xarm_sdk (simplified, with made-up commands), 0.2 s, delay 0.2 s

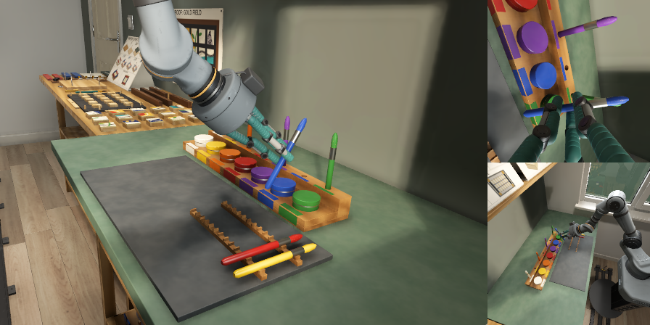R 647 -201 927, 76 -9 -64, 59 51 63, 19. Base. Camera 183 -732 1158, 54 77 -34, 83 -56 5
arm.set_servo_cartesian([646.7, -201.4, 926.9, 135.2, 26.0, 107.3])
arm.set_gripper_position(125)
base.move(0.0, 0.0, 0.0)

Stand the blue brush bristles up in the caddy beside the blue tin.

arm.set_servo_cartesian([693.7, -177.8, 938.5, 115.9, 28.3, 99.7])
arm.set_gripper_position(0)
